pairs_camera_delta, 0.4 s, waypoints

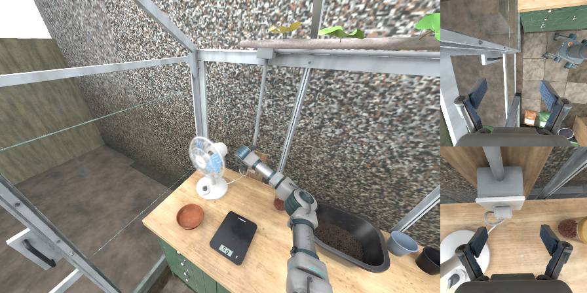R 176 138 963, 29 47 83, 85 28 -45, 96. L -559 183 328, -4 64 77, 81 47 -35, 96. Base. Head -33 33. Camera 821, 0 -83 -55

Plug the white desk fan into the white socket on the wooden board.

R: position x=+43 y=+27 z=-62 rotation rx=-0.4 ry=+0.0 rz=+0.1 | L: position x=+1 y=+0 z=+0 | base forward=+0 left=+0 turn_left=+0.0 | head pan=+0.1 tilt=+0.0
